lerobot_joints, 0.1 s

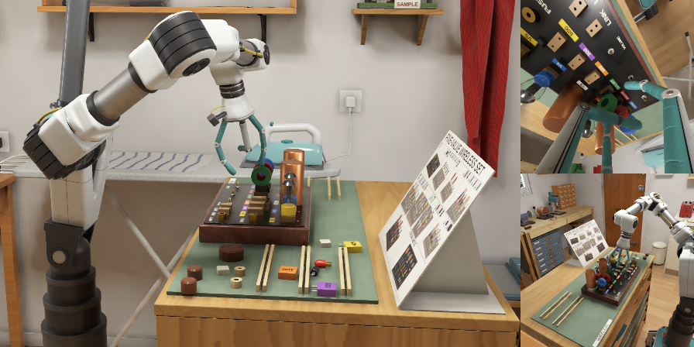R joints 137 21 -105 108 -64 65 149, 440 105 139, 18 23 -96, -39 91 15, 79, tips 0 54 154, 37 21 200, -37 20 200. Torso joints 239. Base. Camera 610 -1574 527, -8 97 -23, 100 9 1
{"j1.pos": 136.7, "j2.pos": 20.8, "j3.pos": -105.4, "j4.pos": 107.6, "j5.pos": -63.8, "j6.pos": 65.5, "j7.pos": 148.8, "grip.pos": 45, "thumb_x.pos": 0.0, "thumb_y.pos": 53.5, "thumb_z.pos": 153.9, "index_x.pos": 37.3, "index_y.pos": 21.2, "index_z.pos": 200.1, "middle_x.pos": -36.6, "middle_y.pos": 20.0, "middle_z.pos": 200.2, "t1.pos": 238.6, "forward.pos": 0.0, "left.pos": 0.0, "turn_left.pos": 0.0}

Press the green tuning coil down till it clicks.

{"j1.pos": 135.8, "j2.pos": 19.2, "j3.pos": -106.3, "j4.pos": 106.1, "j5.pos": -63.1, "j6.pos": 66.9, "j7.pos": 148.1, "grip.pos": 37, "thumb_x.pos": 0.0, "thumb_y.pos": 53.2, "thumb_z.pos": 154.0, "index_x.pos": 37.1, "index_y.pos": 20.6, "index_z.pos": 200.0, "middle_x.pos": -26.0, "middle_y.pos": 17.4, "middle_z.pos": 202.5, "t1.pos": 237.4, "forward.pos": 0.0, "left.pos": -0.1, "turn_left.pos": 0.0}
